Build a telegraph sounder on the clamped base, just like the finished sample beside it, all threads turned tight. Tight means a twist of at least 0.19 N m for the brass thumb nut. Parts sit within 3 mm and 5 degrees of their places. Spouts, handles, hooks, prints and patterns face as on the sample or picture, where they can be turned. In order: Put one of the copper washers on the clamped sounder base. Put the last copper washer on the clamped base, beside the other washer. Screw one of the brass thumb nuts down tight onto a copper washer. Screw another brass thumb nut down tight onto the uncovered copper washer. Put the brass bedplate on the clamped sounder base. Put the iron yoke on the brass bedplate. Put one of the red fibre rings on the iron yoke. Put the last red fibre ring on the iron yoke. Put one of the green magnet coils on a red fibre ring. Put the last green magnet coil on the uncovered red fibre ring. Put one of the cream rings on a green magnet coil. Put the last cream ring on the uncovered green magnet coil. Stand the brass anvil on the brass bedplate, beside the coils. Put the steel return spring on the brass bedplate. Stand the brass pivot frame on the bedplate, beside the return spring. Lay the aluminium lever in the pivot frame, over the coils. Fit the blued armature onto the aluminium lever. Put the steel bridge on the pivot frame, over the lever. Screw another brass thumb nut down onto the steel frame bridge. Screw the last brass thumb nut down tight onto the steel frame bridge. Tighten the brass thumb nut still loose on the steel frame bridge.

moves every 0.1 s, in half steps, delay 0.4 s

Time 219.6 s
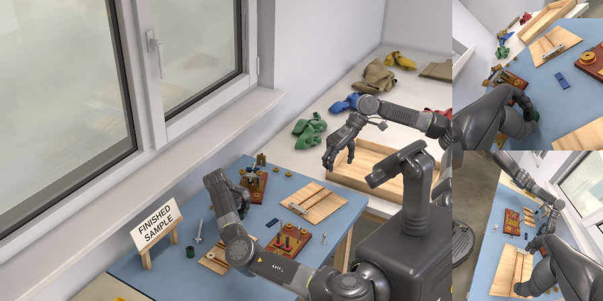C533 R588745600500600500411500455069t515505625i524588625m506589625r490540566l478539559e679715591 L502786588500600500441500419023t515473625i524435626m507436626r490460566l479460559e505749497

Lt501487497i499505498r500500497l501500497
Li499506498r500500497
Lr500500497l501500498
Lt500488497r500500497l500500498
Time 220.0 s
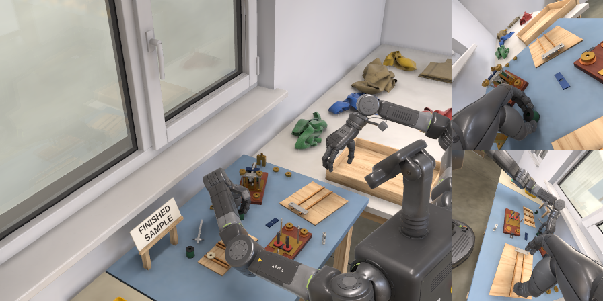C533 R588745600500600500411500455069t515505625i524588625m506589625r490540566l478539559e679715591 L502786588500600500441500419021t515472624i524436625m506436625r490460565l479460558e505749497

hold
L500496496r500500497l500500498
L500490496
L501480497r500499498l500499498
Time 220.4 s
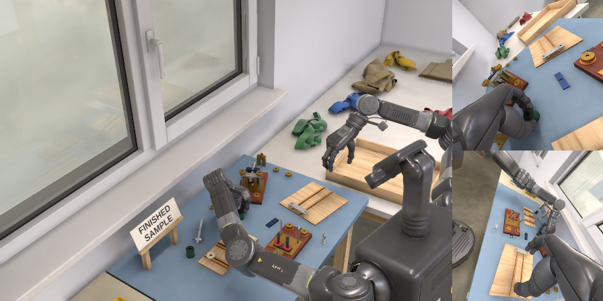C533 R588745600500600500411500455069t515505625i524588625m506589625r490540566l478539559e679715591 L502786588500600500441500419021t515472624i524436625m506437625r490460560l479460555e505749497

L507468491502496499500
L514464480502490499500
L522466463500480500500t500487497r499499499l500499499
L530470452500470500500t500485496i499507498m500508497
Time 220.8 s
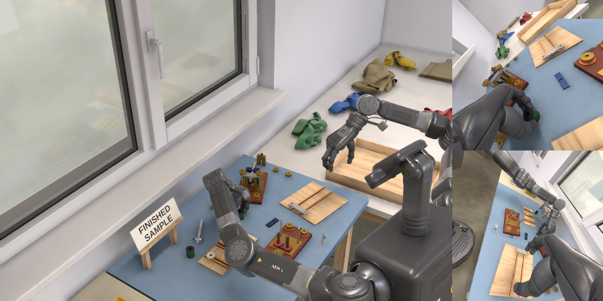C533 R588745600500600500411500455069t515505625i524588625m506589625r490540566l478539559e679715591 L502784588500600500441500419021t515472624i524436625m506437626r490460558l479460553e505749497

L539472444500464500500t500484495m500509497r500499499
L542472442499464498500t501483495i499508498r500499499e466508439
L544468441499462498500
L543468439499462498500m499510496r500499499
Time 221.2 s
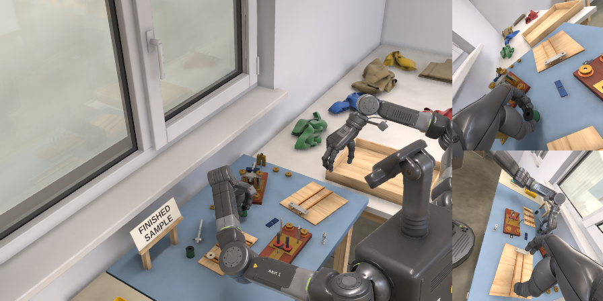C533 R588745600500600500411500455069t515505625i524588625m506589625r490540566l478539559e679715591 L506778582500600500453500412021t515472624i524436625m506437626r490458557l478459551e499751488

L545470438499462498500
L543470439499462498500
L543470439500462500500
L541468441500462500500
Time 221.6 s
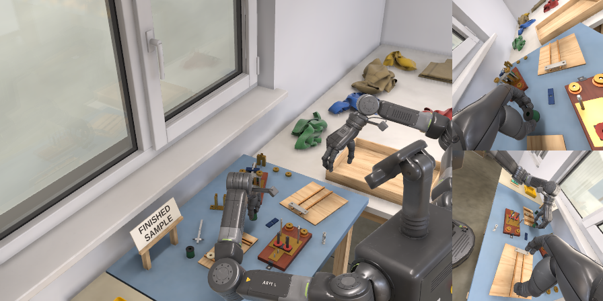C533 R588745600500600500411500455069t515505625i524588625m506589625r490540566l478539559e679715591 L515772570500600500479500402020t515471624i524436625m506436626r490458556l478458551e492752476

L542470442499462498500
L541472443499462498500
L534486452500468500500
L527498463500476500500
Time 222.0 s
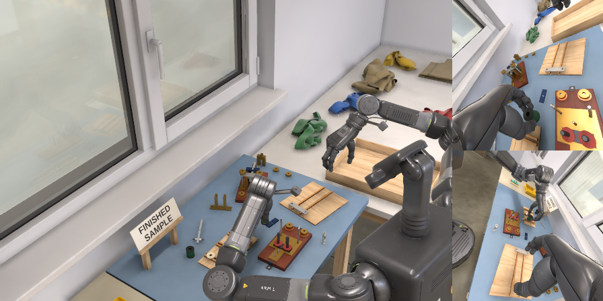C533 R588745600500600500411500455069t515505625i524588625m506589625r490540566l478539559e679715591 L524766558500600501506501400020t515471624i524437625m506437626r490457556l478458551e490751471

L515512477
L506516490497496499500
L500512496
hold
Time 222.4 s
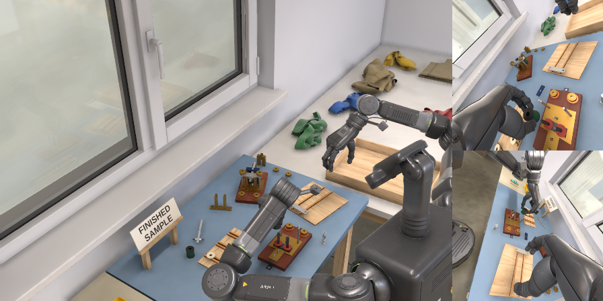C533 R588745600500600500411500455069t515505625i524588625m506589625r490540566l478539559e679715591 L531763548500600501529501404020t515471624i524437625m506437626r490457556l478458551e490750472

hold
hold
hold
hold
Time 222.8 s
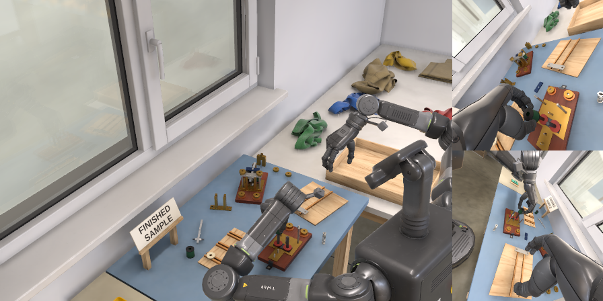C533 R588745600500600500411500455069t515505625i524588625m506589625r490540566l478539559e679715592 L532766547500600500531500405020t515471624i524437625m506437626r490457556l478458551e490751472

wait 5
L502500499501500502500
L503502501500500504500
L503506501501500506500
L500508500501500506500
L501514497
L501516497
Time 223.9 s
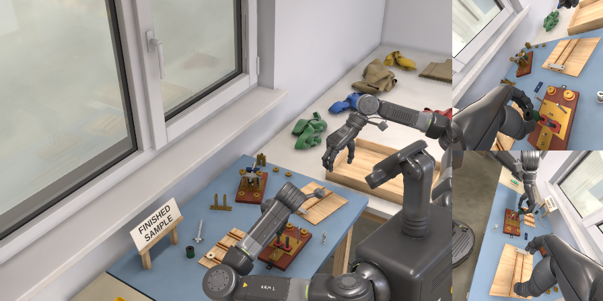C533 R588745600500600500411500455069t515505625i524588625m506589625r490540566l478539559e679715591 L532766548499600500531500405020t515471624i524437625m506437626r490457556l478458551e490751472

L501526497
L499534498
L499534498
L501528497
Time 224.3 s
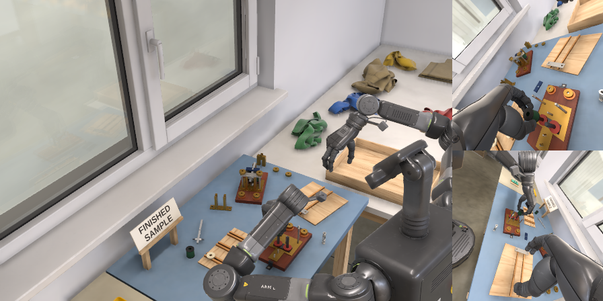C533 R588745600500600500411500455069t515505625i524588625m506589625r490540566l478539559e679715591 L532769548496600500531502405020t515471624i524437625m506437626r490457556l478458551e490752472

L501520497
L501514497
L499506498
hold
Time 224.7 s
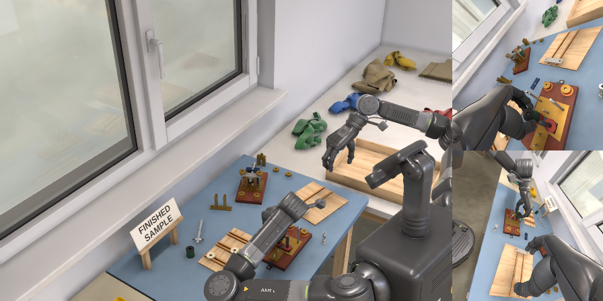C533 R588745600500600500411500455069t515505625i524588625m506589625r490540566l478539559e679715592 L532776548496600500531502405020t515472624i524437625m506437626r490457556l478458551e491756470

hold
L501498497
Lt500487496i499506498m500507497
Lt500496499i500502499m500502499
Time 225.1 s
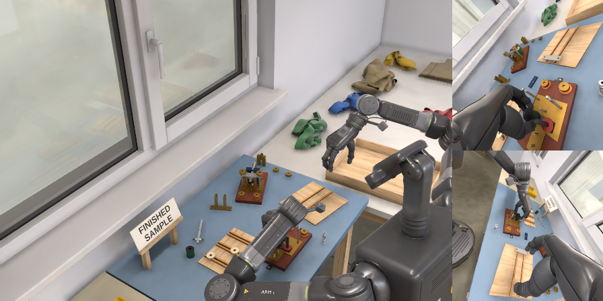C533 R588745600500600500411500455069t515505625i524588625m506589625r490540566l478539559e679715592 L532778548496600500531502405020t515472624i524437625m506437626r490457556l478458551e491758469

Lt500501500i500499500m500499500
Lt500501500m500499500
Lt500501500i500498500m500498500
Lt500502500i500497500m500498500
Lt500505500i500494500m500493500r500501501l500501501
Lt500506500i500494500m500493500r500501502l500501504
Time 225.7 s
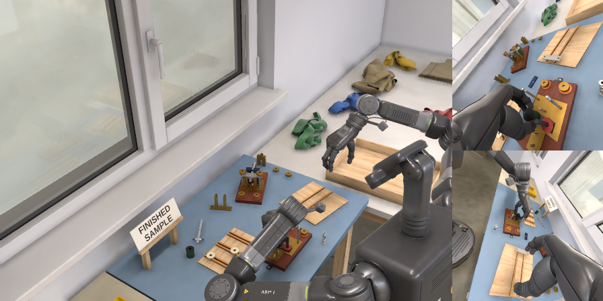C533 R588745600500600500411500455069t515505625i524588625m506589625r490540566l478539559e679715591 L532779548496600501531502405024t514474624i524435625m506435626r490457556l478458551e491758469

Lt501504500r500502506l500501503
Li500498500r500501504l501501506
hold
Lr500502503l501501504
Lr500502503
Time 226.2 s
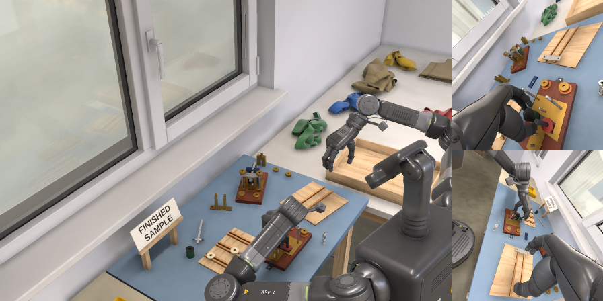C533 R588745600500600500411500455069t515505625i524588625m506589625r490540566l478539559e679715592 L532778548496600501531502405037t515479624i524428625m506428626r490459559l478460554e491758469

Lr500501503
hold
Lt500499500m500501499r500499501
L501490497r500499501
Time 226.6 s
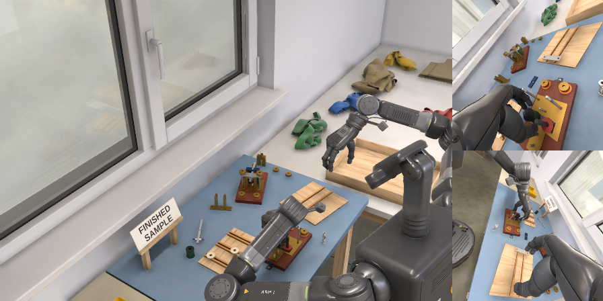C533 R588745600500600500411500455069t515505625i524588625m506589625r490540566l478539559e679715592 L532778548496600501531502405037t515480624i524428625m506427626r490461563l479461559e491758469

L499480498
L496466498
L489456497e491470505
L462462495
L430476492
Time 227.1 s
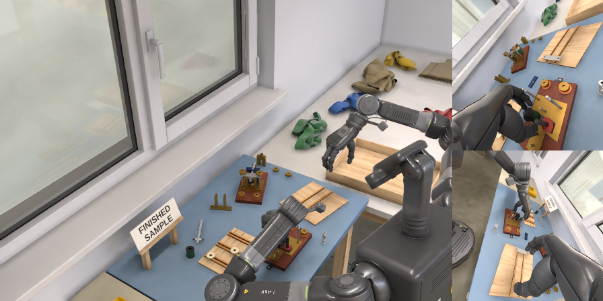C533 R588745600500600500411500455069t515505625i524588625m506589625r490540566l478539559e679715592 L532777548496600501531502405036t515479624i524428625m506428625r490460565l479461559e491757470

L406494491499500498500
L399506490
L394512491
L395512492502500499500
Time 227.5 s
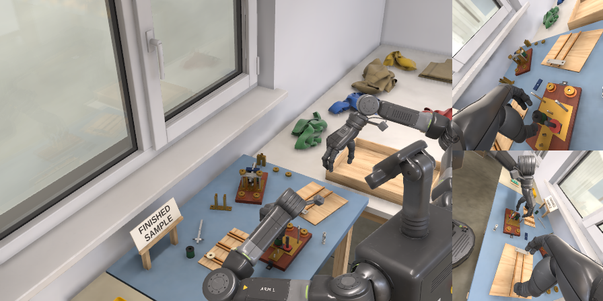C533 R588745600500600500411500455069t515505625i524588625m506589625r490540566l478539559e679715592 L527770548496600501531502405036t515479624i524428625m506428625r490460566l479461559e488752466

L397512491
L397512491501500497500
L394510491
L395510492
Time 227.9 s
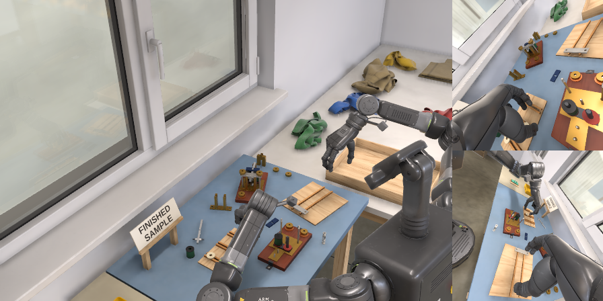C533 R588745600500600500411500455069t515505625i524588625m506589625r490540566l478539559e679715592 L506772546497600500530501405036t515479624i524428625m506428625r490460566l479461559e486753454

L400510492500498500500
L404510492e499490494
L419508492500500500500
L436506494
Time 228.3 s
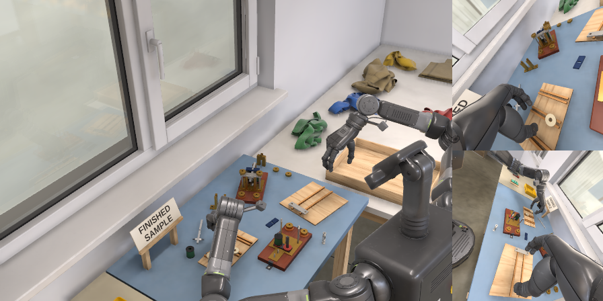C533 R588745600500600500411500455069t515505625i524588625m506589625r490540566l478539559e679715592 L481775545499600500530500405036t515479624i524428625m506428625r490460566l479461559e485752447

L457504495502500499500
L473500497
hold
hold
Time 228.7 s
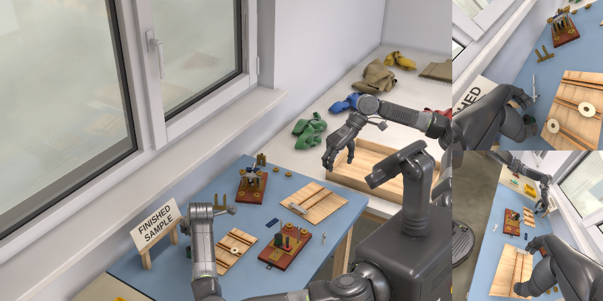C533 R588745600500600500411500455069t515505625i524588625m506589625r490540566l478539559e679715591 L465777543500600499531500405036t515479624i524428625m506428625r490460566l479461559e485751447

L502496499
hold
hold
hold
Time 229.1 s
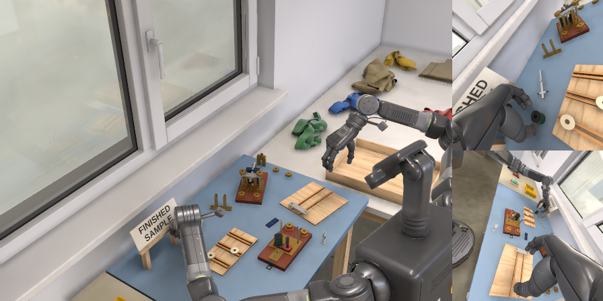C533 R588745600500600500411500455069t515505625i524588625m506589625r490540566l478539559e679715591 L460778543500600500531500405036t515479624i524428625m506428625r490460566l479461559e485751447

hold
hold
hold
L502498499
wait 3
L502506499
L502516499
L501528497
L501534497
L501530497
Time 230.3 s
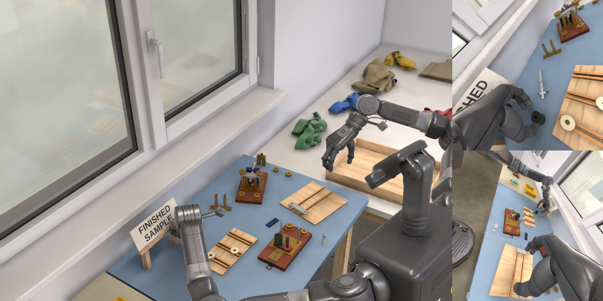C533 R588745600500600500411500455069t515505625i524588625m506589625r490540566l478539559e679715591 L460778543500600500531500405036t515479624i524428625m506428625r490460566l479461559e485751447

L501520497
hold
L502500499
L502498499
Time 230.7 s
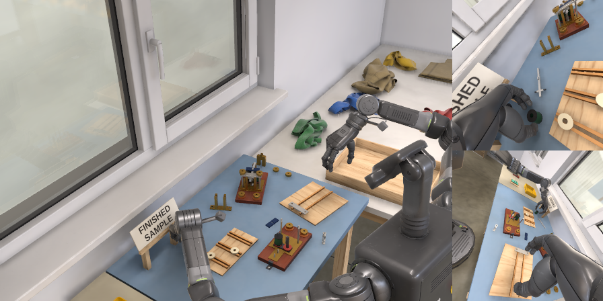C533 R588745600500600500411500455069t515505625i524588625m506589625r490540566l478539559e679715591 L460784543500600500531500405036t515479624i524428625m506428625r490460566l479461559e486754446

Lt500495500i500504500m500504500
hold
Lt500496500i500504500m500504500
Lt500496500i500504500m500504500
Lt500496500i500504500m500504500
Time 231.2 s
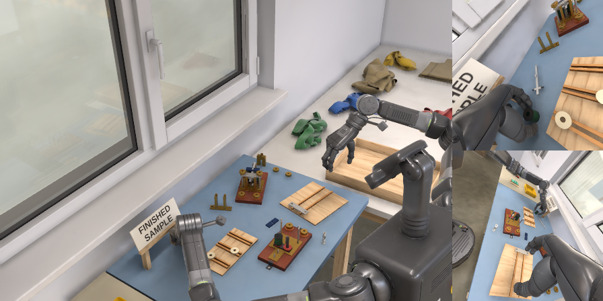C533 R588745600500600500411500455069t515505625i524588625m506589625r490540566l478539559e679715591 L460786543500600500531500405036t515479624i524428625m506428625r490460566l479461559e486755446

Lt500496500i500504500m500504500
Lt500501500i500505500m500499500
Lt500495499i499501500m500501500
Lt501488497i499503499m500505498r500499498l500500498
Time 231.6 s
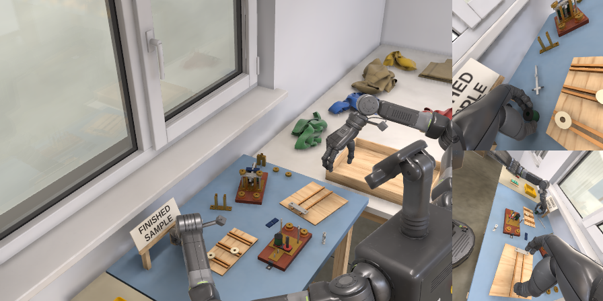C533 R588745600500600500411500455069t515505625i524588625m506589625r490540566l478539559e679715591 L460786543500600500531500405025t515473624i524434625m506434625r490460566l479461559e486755446

Lt501486496i499503498m500506498r500500497
Lt501490497m500505498l501500497
Lt501489497i499505498r500500497
Li499506499m500506498r500500497l501499497
